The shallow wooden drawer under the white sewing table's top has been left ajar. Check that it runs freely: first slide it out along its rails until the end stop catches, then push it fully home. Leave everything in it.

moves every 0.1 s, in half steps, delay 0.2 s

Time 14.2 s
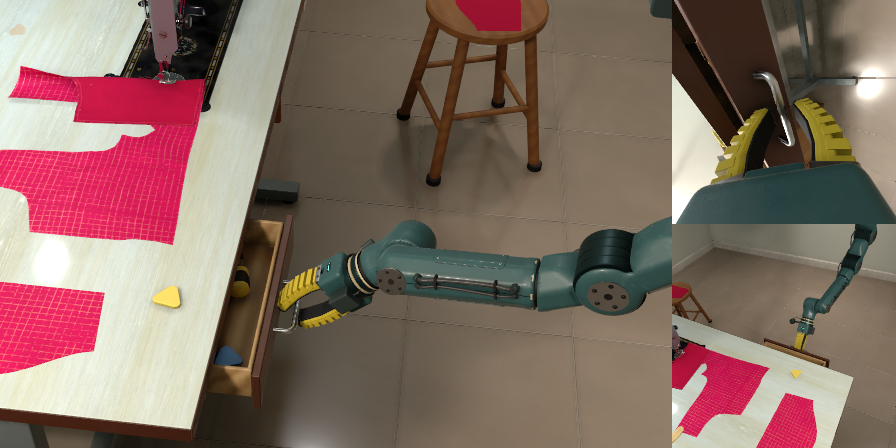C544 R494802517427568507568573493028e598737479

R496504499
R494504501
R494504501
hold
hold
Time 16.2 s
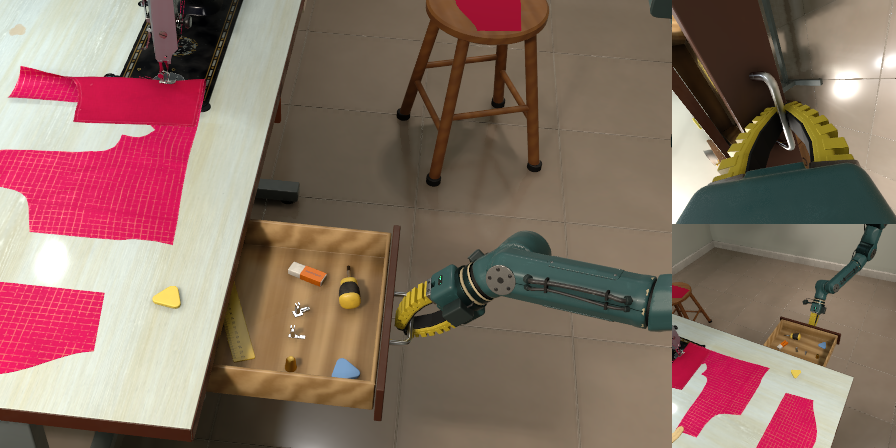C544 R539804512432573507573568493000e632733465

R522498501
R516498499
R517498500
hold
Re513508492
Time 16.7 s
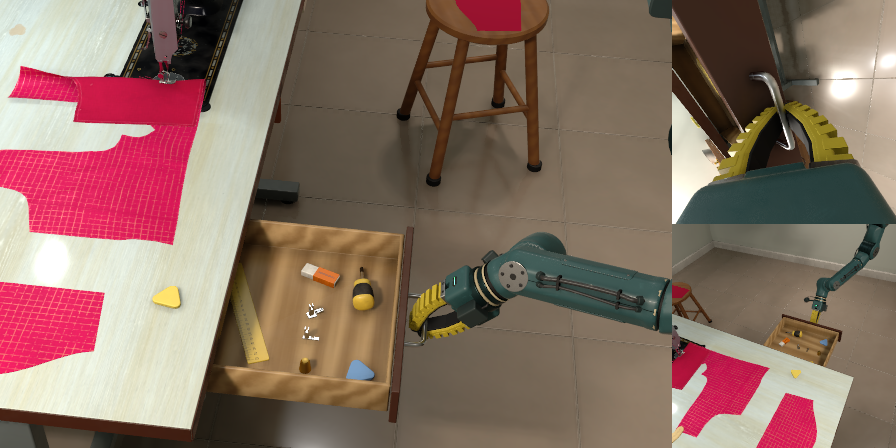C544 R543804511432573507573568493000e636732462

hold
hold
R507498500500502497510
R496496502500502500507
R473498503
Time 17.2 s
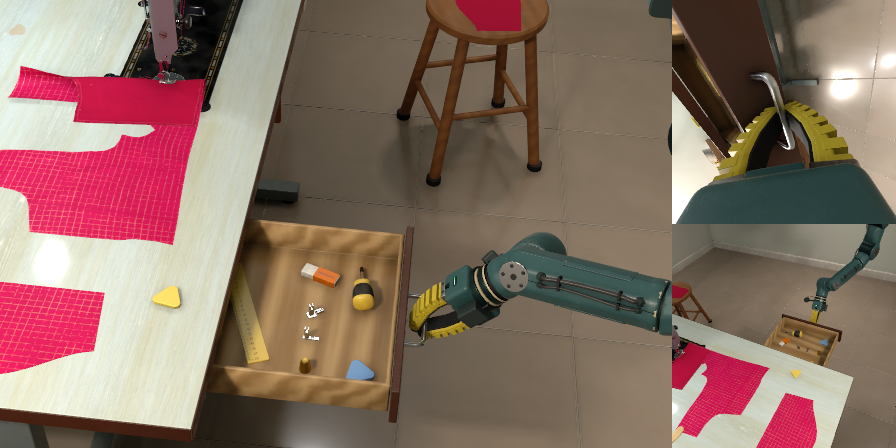C544 R543803512433574507573567493008e636733462

R445498504
R421500507500498503500
R405500508499498504500
R394500509499500504500
R389498510501500506500
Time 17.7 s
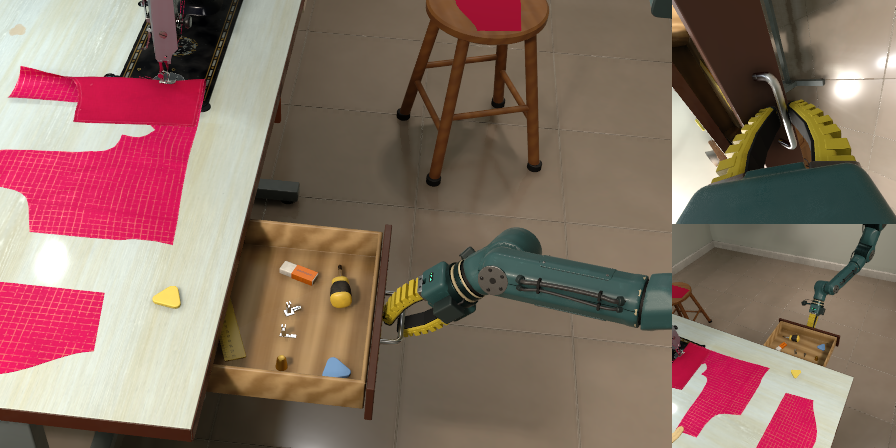C544 R531803513432573507572569493014e630735467

R389498510501500506500
R389498510501500506500
R389498510501500506500
R390496511501500506500
R399496510501500506500
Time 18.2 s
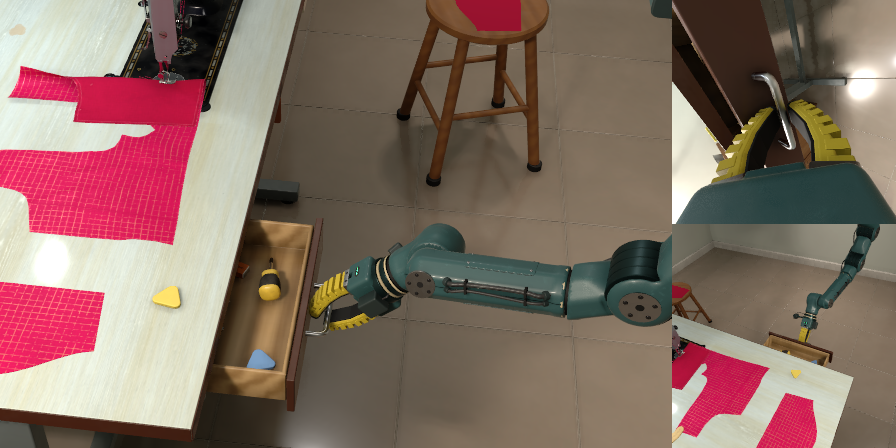C544 R499803516428569507569572493014e603738477

R412496508
R434496506500500503500
R452498505500500503500
R469498505
R480498503500498503500
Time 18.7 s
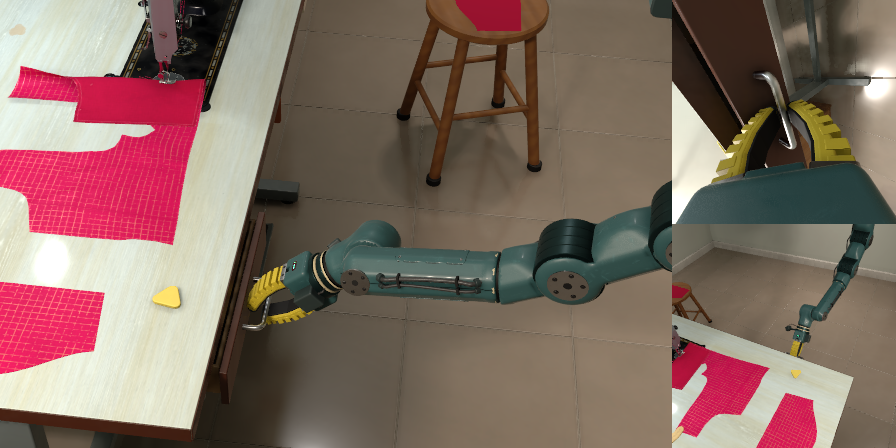C544 R479803518426567508567574493013e583735482

R486498502
R489498502
hold
R492498501
R492498501
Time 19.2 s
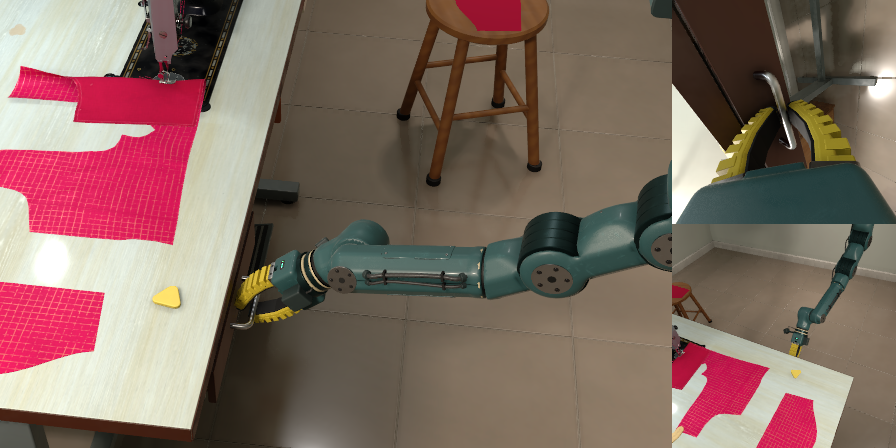C544 R476803518425566507566575494013e580734483

R492498501
R492498501
R492498501
R489498502
R489498502
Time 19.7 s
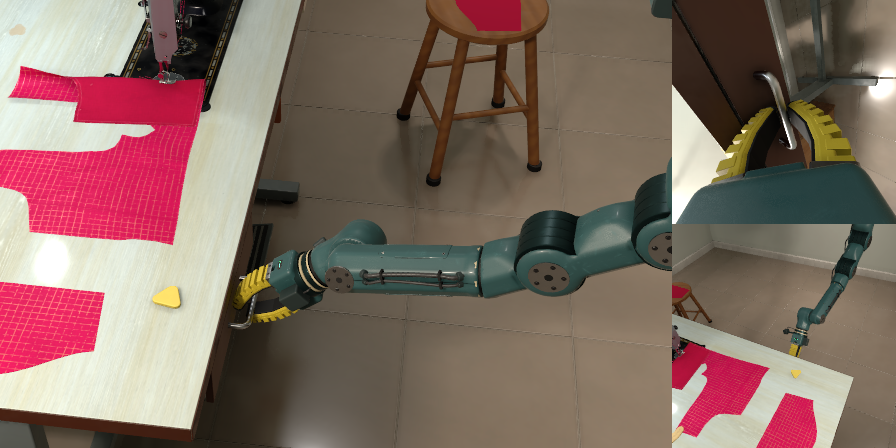C544 R475803518425566507566575494013e579733483

hold
hold
R496498502500502500517
R504498501
R510492500
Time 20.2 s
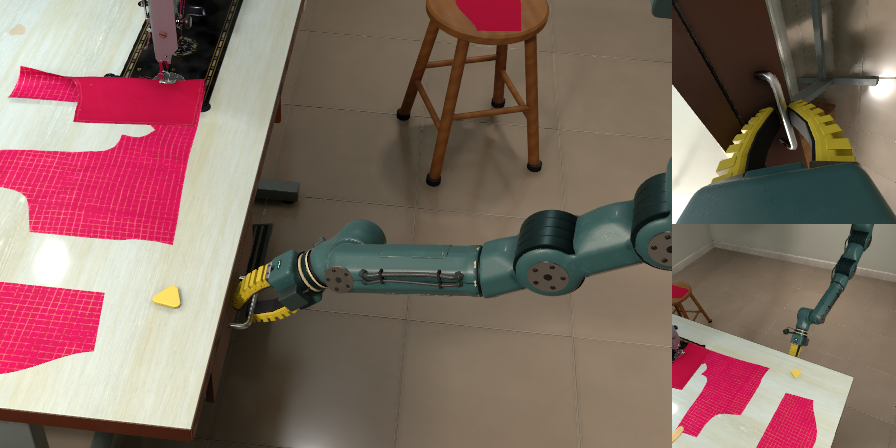C544 R475803518426566508566575493016e579733483

R510478500
R524472498
R542470496500500497500
R558466495
R562460493500500497500
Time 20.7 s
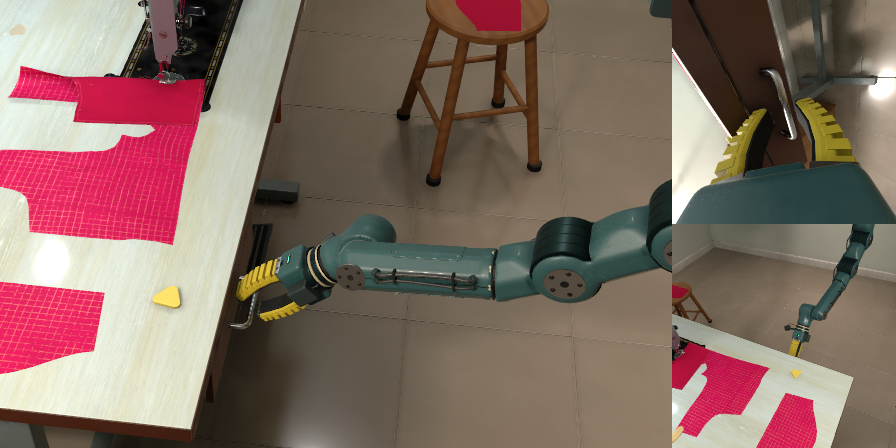C544 R480799518425566508566575493031e585735482

R569458493499498494500
R575458493
R572460493500500497500
R570466492500500497500
R556472494500500497500
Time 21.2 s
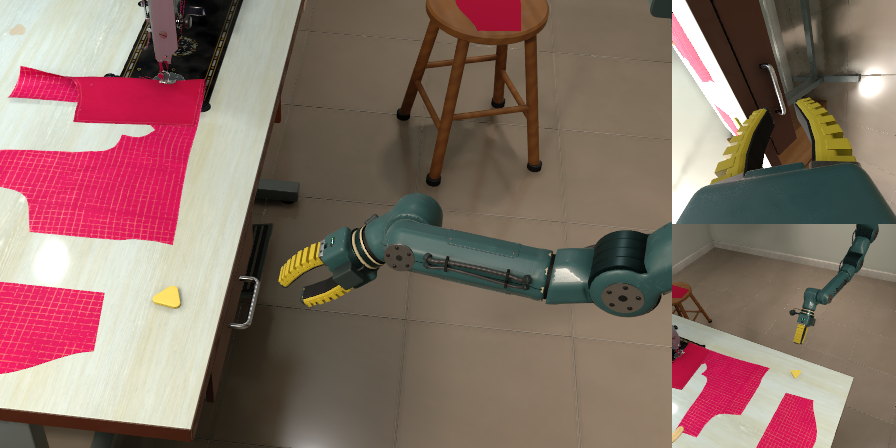C544 R497788516427568507568573494031e603736477

R542480496500500497500
R522490497
R508496499
hold
hold
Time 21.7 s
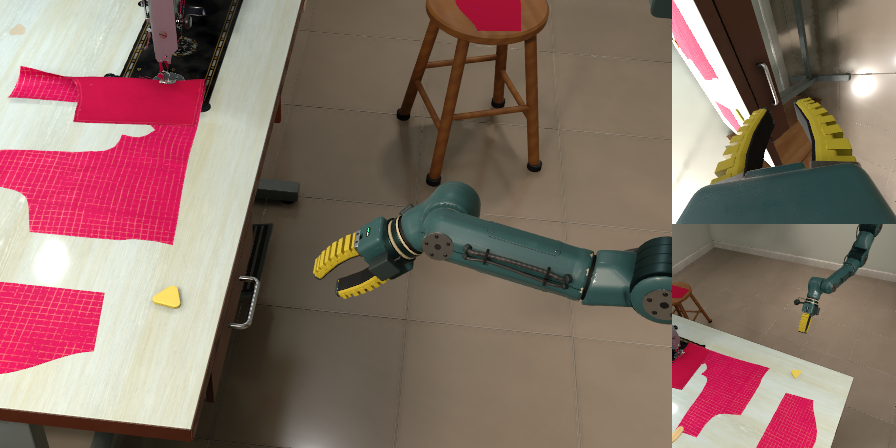C544 R508782515429570508569572493031e615734474

hold
hold
hold
hold
hold
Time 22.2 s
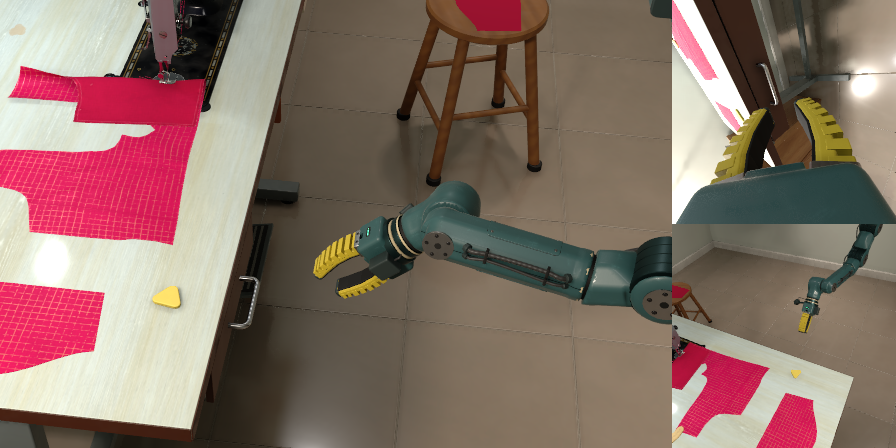C544 R508782515429570507569572493031e615734474

hold
hold
hold
hold
hold
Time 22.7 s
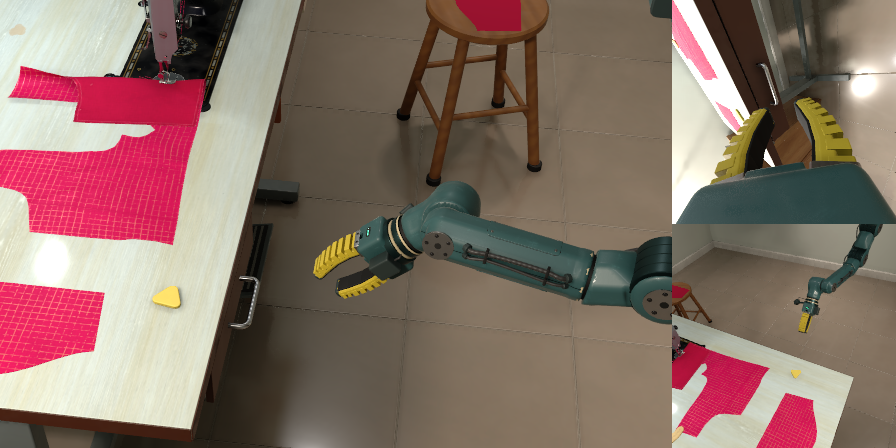C544 R508782515429570507569572493031e615734474

done
